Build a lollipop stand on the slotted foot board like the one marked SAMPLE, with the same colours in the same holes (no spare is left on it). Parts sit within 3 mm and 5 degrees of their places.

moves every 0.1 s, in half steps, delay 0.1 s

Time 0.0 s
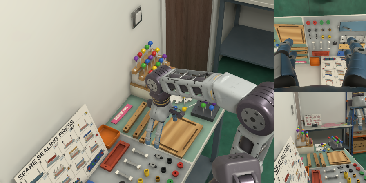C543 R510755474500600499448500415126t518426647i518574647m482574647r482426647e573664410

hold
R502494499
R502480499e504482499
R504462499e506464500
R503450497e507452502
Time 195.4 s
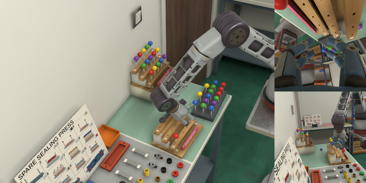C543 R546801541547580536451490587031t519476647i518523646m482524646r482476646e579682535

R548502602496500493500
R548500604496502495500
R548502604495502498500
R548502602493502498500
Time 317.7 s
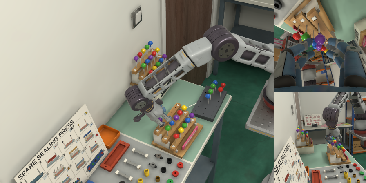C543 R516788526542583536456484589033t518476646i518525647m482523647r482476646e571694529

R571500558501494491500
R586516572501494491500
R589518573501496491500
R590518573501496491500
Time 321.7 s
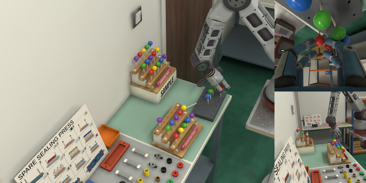C543 R595812592555582518469499595024t518479647i518519647m482513647r482485647e591671573

Rm500494500r500505500
Rm500494500r500505500
Rm500494500r500505500
Rr500505500
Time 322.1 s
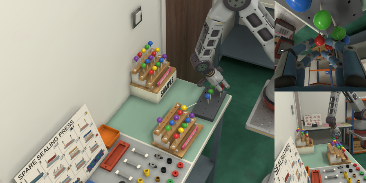C543 R595812592555582518469499595024t518479647i518519647m482506647r482491647e591671573

Rr500505500
Rt500504499i500494498m500494497r500505497
Rt500508497i500489496m500488494r500510494
Rt500506499i500492498m500491496r500507497
hold
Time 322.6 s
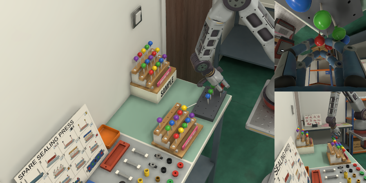C543 R595812592555582518469499595021t518481646i518518646m482504647r482493646e591671573

Rr500507497
Rt500505498
Ri500492497m500492496
R500496500t500506498m500491496r500508497
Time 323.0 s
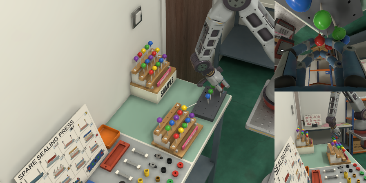C543 R595812592555582518469499595021t518481647i518518647m482504647r482493646e591671573

R499474498i500491497
R497446497501500502500r500509496
R489418491503500509500m500490495
R482402483507502514500i500491497
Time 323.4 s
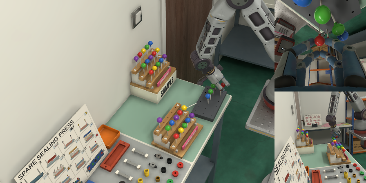C543 R594805592554582519469499595021t518481647i518517646m482504647r482492646e600665570

R475394477508500518500t500507498i500490497m500489495r500510496
R466396474506500517500t500508497i500489496r500511495
R452408464503496516500t500509497i500487496m500487494r500513495
R437426452501494510500t500510497i500486495m500486493r500514494
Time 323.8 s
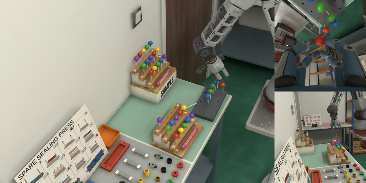C543 R588784587543587522470491595021t518481646i518517646m482504647r482493646e620654561

R422452440501490502500t500510496i500485494m500485492r500515493
R414476434499490496500
R409494432498490494500
R409500432496490495500
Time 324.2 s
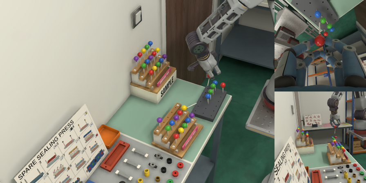C543 R572776575540588525463490593020t518481646i518517646m482504646r482493646e614656556

R406502431496492495500
R408502430497494497500
R407502433497496497500
R409500432496496499500
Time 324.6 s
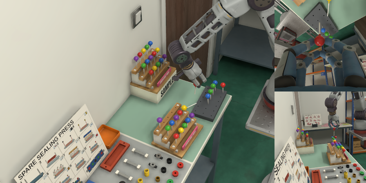C543 R554776561541587526458493591020t518481646i518517646m482504646r482493646e600663550

R407500433496498499500
R411500431494498502500
R409506432494498500500
R411510433
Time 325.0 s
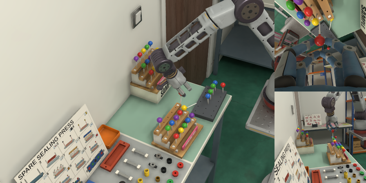C543 R534776546541588524456496590020t518481646i518517646m482504646r482493646e588672544

R416524440495500498500
R433534451495500498500
R455542469
R480540484
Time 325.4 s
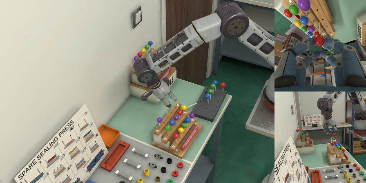C543 R520781536543588522456499590020t518481646i518517646m482504646r482493646e576685539

R492526496
hold
R500500500
hold
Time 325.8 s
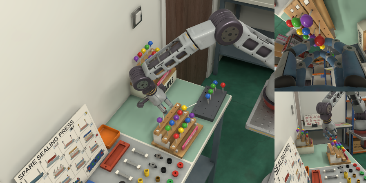C543 R519785535543588521456499590020t518481646i518517646m482504646r482493646e574687539

hold
R497506499
R497510497
R499512498
R502506499
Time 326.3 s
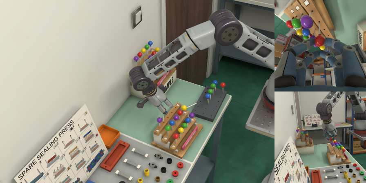C543 R518787535543588521456499590020t518481646i518517646m482504646r482493646e574687539

hold
hold
R500502500
R501504502
R503506501
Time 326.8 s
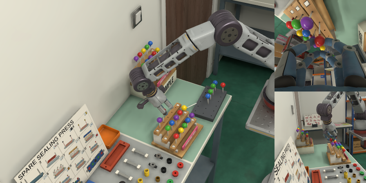C543 R519787535543588521456499590020t518481646i518517646m482504646r482493646e574687539

R503506501
R503506501
R503506501
R503506501
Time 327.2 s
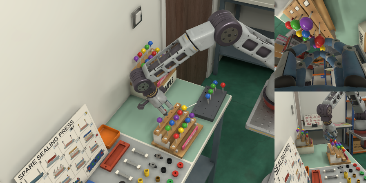C543 R519789535543588521456499590020t518481646i518517646m482504646r482493646e574688539

R500506500
R500508500t500508498i500489497m500489495r500511495
R499508496504502499500t500503499i500496499m500496498r500504498
R500508494508502499500t500499500i500501500m500501500r500499500
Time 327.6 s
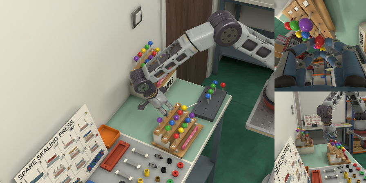C543 R519790535543588521456499590020t518481646i518517646m482504647r482493646e573688538

R499508490511502501500
R499506492509500501500t500499500m500501500r500499500
R500504494507500502500t500499500i500501500
R501504496504500501500t500497500i500503500m500502500r500497500
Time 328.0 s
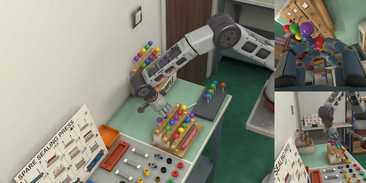C543 R519792533543586526457494590024t518479647i518519646m482506647r482491647e572690536

Rt500493500i500507500m500508500r500492500
Rm500512500r500488500
Rt500497500i500504500m500514500r500488500
Ri500501500m500512500
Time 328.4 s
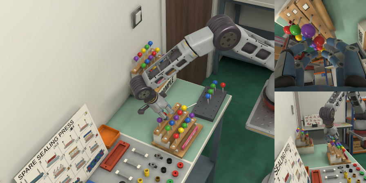C543 R519792533543586528457492590036t518473647i518525647m482514647r482483647e572690535

Rt500502500i500498500m500507500
R504488505501502502500t500503500
R508468512501506504500t500503500
R522462533500518513500
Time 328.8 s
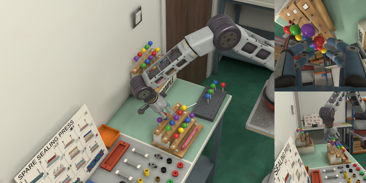C543 R520791534542586528458492590033t518475647i518524646m482523647r482477647e574688536

R542480566501536521500t500501500
R557496592501552527500
R562502599502560529500
R560502596502562531500
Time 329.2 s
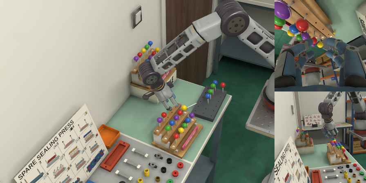C543 R528787547535592518485487598031t518476647i518523646m482523647r482477647e585674548

R559502592502562531500
R557508586502562529500
R553516581501562527500
R546534571502562525500
